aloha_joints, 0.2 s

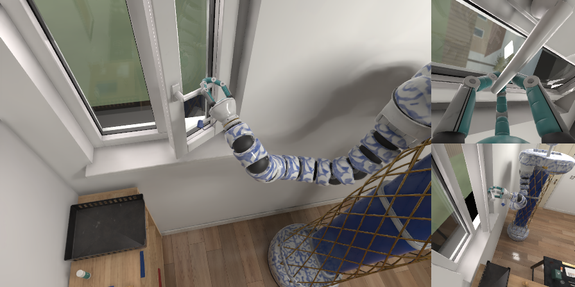R joints -24 14 26 27 -53 -30 39, 769 -421 1755, 33 -88 33, -19 28 94, 0, tips 0 -11 147, 6 -1 142, -5 -1 143. Torso joints 886. Camera 891 204 2325, -15 -54 -83, -98 20 4
[-0.414, 0.245, 0.457, 0.471, -0.925, -0.523, 0.689, 0.00, 0.000, -0.011, 0.147, 0.006, -0.001, 0.142, -0.005, -0.001, 0.143, 0.886]

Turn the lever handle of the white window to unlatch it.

[-0.318, 0.208, 0.438, 0.524, -0.908, -0.503, 0.754, 0.14, 0.000, 0.015, 0.131, -0.015, -0.009, 0.126, 0.018, -0.011, 0.125, 0.886]
